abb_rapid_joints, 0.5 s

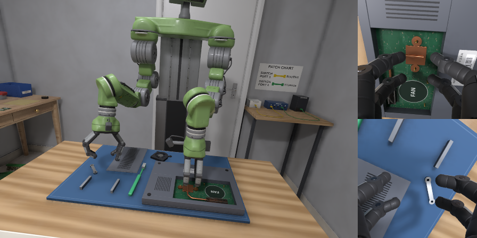R joints 12 -30 82 62 43 -123 97, 499 -285 75, 24 -5 -97, 39 -91 14, 60, tips 18 -45 146, 18 31 132, -18 33 134, -18 -34 135. L joints -19 17 49 41 47 -132 62, 585 26 59, 4 0 -100, -99 10 -4, 34, tips 18 25 147, 18 -24 146, -18 -24 146, -18 24 147. Torso joints 686. Base. Camera 1090 -68 426, -95 7 -31, 5 100 7
T_ROB_R: MoveAbsJ [11.9,-30.1,81.7,62.0,43.1,-123.5,97.1], vmax, fine, tool0;
T_ROB_R: g_MoveTo 59.7;
T_ROB_R: Set_thumb [18.4,-44.7,146.0];
T_ROB_R: Set_index [18.4,31.0,131.9];
T_ROB_R: Set_middle [-18.4,33.2,134.5];
T_ROB_R: Set_ring [-18.4,-33.5,135.1];
T_ROB_L: MoveAbsJ [-19.2,17.1,48.6,41.4,47.5,-132.2,61.8], vmax, fine, tool0;
T_ROB_L: g_MoveTo 33.9;
T_ROB_L: Set_thumb [18.5,25.5,147.0];
T_ROB_L: Set_index [18.4,-24.4,146.4];
T_ROB_L: Set_middle [-18.4,-24.1,146.4];
T_ROB_L: Set_ring [-18.4,24.3,146.7];
Set_torso [686.2];
Set_base [0.0,0.0,0.0];

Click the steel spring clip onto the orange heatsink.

T_ROB_R: MoveAbsJ [17.8,-31.0,78.8,66.5,44.0,-125.3,82.7], vmax, fine, tool0;
T_ROB_R: g_MoveTo 29.5;
T_ROB_R: Set_thumb [18.4,-25.9,130.4];
T_ROB_R: Set_index [18.4,18.6,130.6];
T_ROB_R: Set_middle [-18.4,19.6,130.7];
T_ROB_R: Set_ring [-18.4,-20.2,130.6];
T_ROB_L: MoveAbsJ [-9.7,-1.1,62.3,55.4,56.1,-144.2,65.8], vmax, fine, tool0;
T_ROB_L: g_MoveTo 32.5;
T_ROB_L: Set_thumb [18.5,24.4,146.5];
T_ROB_L: Set_index [18.4,-24.8,146.7];
T_ROB_L: Set_middle [-18.4,-23.8,146.3];
T_ROB_L: Set_ring [-18.4,24.7,146.6];
Set_torso [689.7];
